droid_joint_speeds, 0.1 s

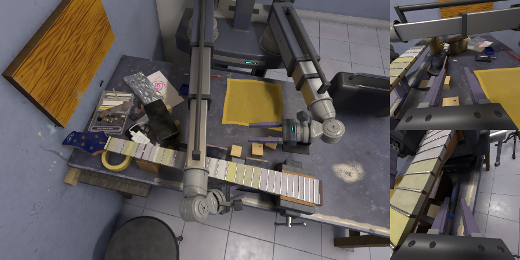R joints -10 210 210 45 -113 109, 739 105 24, -50 57 -65, 85 18 -49, 27. L joints 18 52 69 71 -104 85, 557 106 105, 5 -95 -31, -100 -5 0, 45. Torso joints 419. Camera 956 -4 797, -47 -11 -88, -22 98 0

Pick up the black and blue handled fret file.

[0.00, 0.000, 0.000, 0.00, 0.00, 0.00, 1.00, 0.00, 0.000, 0.000, 0.00, 0.00, 0.00, 0.44, 0.000]
